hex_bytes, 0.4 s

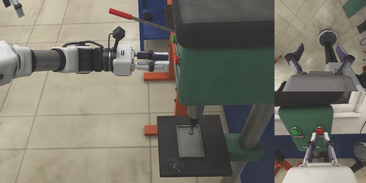R 47 534 567, 100 9 2, 2 0 -100, 21. L -520 634 990, 0 100 0, 70 0 -71, 96. Camera 1975, -3 76 65, 100 4 0

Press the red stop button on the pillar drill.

7C47E64868088028031767E67E67FC8008007FF000
